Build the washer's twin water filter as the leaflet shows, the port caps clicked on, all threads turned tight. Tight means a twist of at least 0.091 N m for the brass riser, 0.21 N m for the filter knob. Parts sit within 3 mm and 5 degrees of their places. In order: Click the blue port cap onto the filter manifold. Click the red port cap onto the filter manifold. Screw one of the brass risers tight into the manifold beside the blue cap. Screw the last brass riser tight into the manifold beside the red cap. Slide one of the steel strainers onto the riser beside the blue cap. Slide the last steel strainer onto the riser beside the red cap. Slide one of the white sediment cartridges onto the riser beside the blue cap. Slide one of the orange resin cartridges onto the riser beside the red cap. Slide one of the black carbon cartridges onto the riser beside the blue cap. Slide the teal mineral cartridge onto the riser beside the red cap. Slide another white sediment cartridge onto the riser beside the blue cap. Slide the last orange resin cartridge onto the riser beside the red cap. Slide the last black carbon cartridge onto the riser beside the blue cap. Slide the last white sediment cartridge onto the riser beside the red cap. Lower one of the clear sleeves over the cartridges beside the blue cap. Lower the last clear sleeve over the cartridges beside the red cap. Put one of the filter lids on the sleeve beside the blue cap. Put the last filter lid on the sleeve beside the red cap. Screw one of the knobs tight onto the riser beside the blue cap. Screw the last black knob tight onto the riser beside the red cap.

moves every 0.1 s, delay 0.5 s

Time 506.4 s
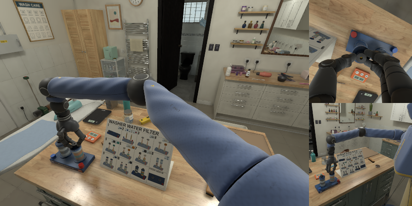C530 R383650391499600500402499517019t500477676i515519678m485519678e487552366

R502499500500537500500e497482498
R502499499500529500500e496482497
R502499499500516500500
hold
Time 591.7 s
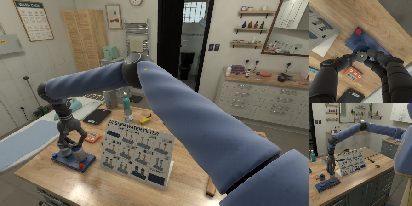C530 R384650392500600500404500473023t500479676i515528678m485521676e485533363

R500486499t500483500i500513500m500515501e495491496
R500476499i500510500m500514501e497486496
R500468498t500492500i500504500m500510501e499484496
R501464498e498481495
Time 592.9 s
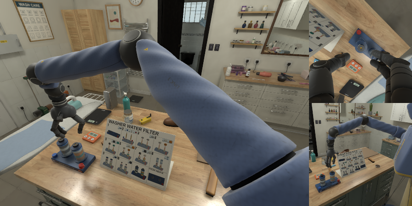C530 R384625392500600500404500473059t500459676i515541678m485540678e487513359

hold
hold
hold
hold
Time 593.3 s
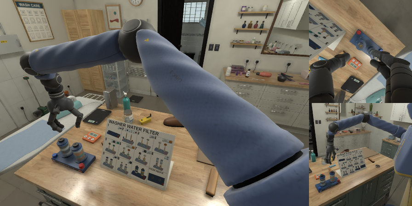C530 R384618392499600500404500474059t500459676i515541678m485540678e487509357

hold
hold
hold
hold
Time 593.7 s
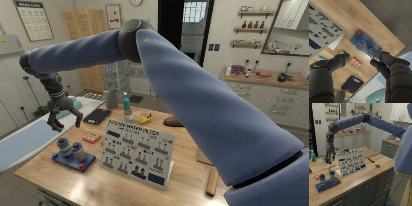C530 R384618392500600500404500474059t500459676i515541678m485540678e487509357

hold
hold
hold
hold
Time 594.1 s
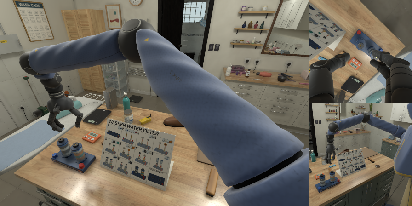C530 R384618392500600500404500474059t500459676i515541678m485540678e487509357

done
